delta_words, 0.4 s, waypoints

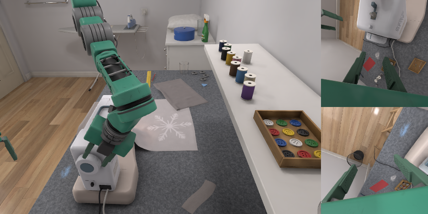R -569 516 462, 0 100 0, 81 0 58, 104. L -196 430 395, -55 83 10, 83 56 -5, 46. Base. Camera 738, -2 55 83, 100 3 0

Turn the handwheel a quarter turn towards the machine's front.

R right 0 L left 24 down 35 away 19 tipaway 6 cw 4 open 43 B500500500
